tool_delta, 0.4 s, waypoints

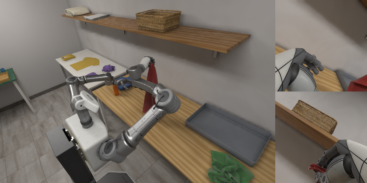R 48 529 1079, 43 65 63, 37 -76 53, 3, tips 18 47 131, 26 66 136, 6 67 136, -12 61 132. L -151 840 1268, 72 33 -62, -65 0 -76, 69, tips 12 -8 134, 25 -93 135, 7 -93 135, -12 -94 131. Base. Camera 1131, -5 58 81, 100 9 0

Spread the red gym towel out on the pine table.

R500500500500500500497t502522489i497480492m500489494r500500500 L500500500500500500501t500500500i500500500m500500500r500501500 B500500500
